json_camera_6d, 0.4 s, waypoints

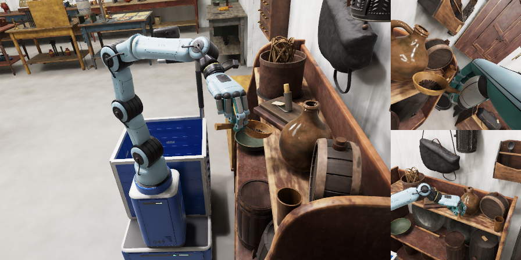R 124 -16 823, 16 96 21, 35 14 -92, 10, tips 18 41 148, 28 70 149, 7 69 149, -12 51 67, -26 50 60. Camera 604, -9 -84 -54
{"arm": {"position": [0.124, -0.016, 0.823], "rotation": [0.922, -0.223, 0.318, 0.353, 0.142, -0.925], "gripper": 0.010, "thumb": [0.018, 0.041, 0.148], "index": [0.028, 0.070, 0.149], "middle": [0.007, 0.069, 0.149], "ring": [-0.012, 0.051, 0.067], "little": [-0.026, 0.050, 0.060]}}

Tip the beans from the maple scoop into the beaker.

{"arm": {"position": [0.118, 0.011, 0.719], "rotation": [0.841, -0.144, 0.521, 0.530, 0.031, -0.847], "gripper": 0.000, "thumb": [0.020, 0.064, 0.139], "index": [0.026, 0.058, 0.144], "middle": [0.007, 0.058, 0.144], "ring": [-0.012, 0.051, 0.067], "little": [-0.025, 0.049, 0.061]}}
